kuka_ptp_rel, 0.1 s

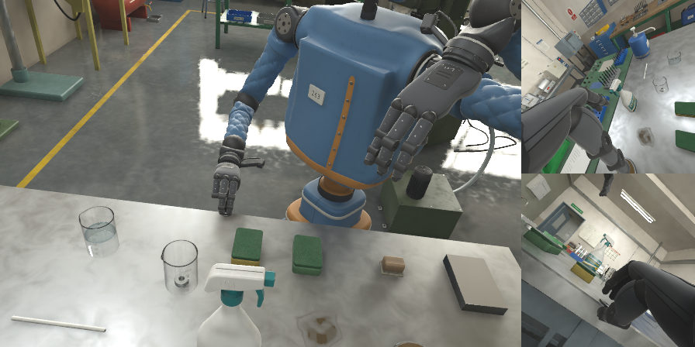R joints 16 24 -45 105 -163 12 -171, 485 6 12, 51 51 -69, 49 49 72, 24, tips 17 26 123, 25 67 125, 6 67 125, -13 40 66. L joints 111 73 -64 110 86 -97 35, 455 388 399, 0 0 -100, -100 0 0, 96, tips 17 13 122, 29 -106 123, 6 -107 125, -18 -107 121. Torso joints 371. Camera 954 616 698, -55 -59 -59, -76 64 8

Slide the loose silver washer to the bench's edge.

R: PTP_REL {A1 0.07, A2 0.02, A3 0.12, A4 0.47, A5 0.00, A6 0.52, A7 0.10}
R: GRIP(23.2)
